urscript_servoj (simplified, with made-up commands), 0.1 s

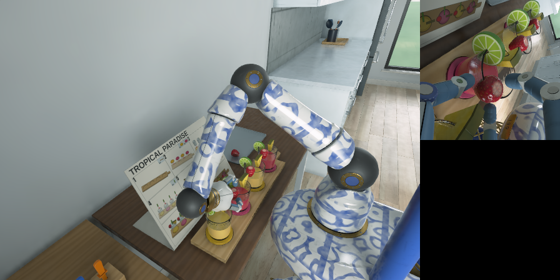R joints -7 50 44 115 -58 96 -122, 365 75 123, 1 -83 -56, -86 -30 42, 43, tips 0 -30 147, 26 15 146, -25 15 147. Torso joints 591. Base. Camera 82 591 691, 49 -70 -52, -83 -56 -4
servoj([-0.1297, 0.8641, 0.7755, 2.0115, -1.0095, 1.6700, -2.1280])
rq_move(177)
set_thumb([0.000, -0.030, 0.147])
set_index([0.026, 0.015, 0.146])
set_middle([-0.025, 0.015, 0.147])
set_torso([0.591])
set_base([0.000, 0.000, 0.0000])

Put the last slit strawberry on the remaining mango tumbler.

servoj([-0.1191, 0.8235, 0.7938, 2.0178, -0.9859, 1.6824, -2.1443])
rq_move(173)
set_thumb([0.000, -0.031, 0.147])
set_middle([-0.026, 0.016, 0.147])
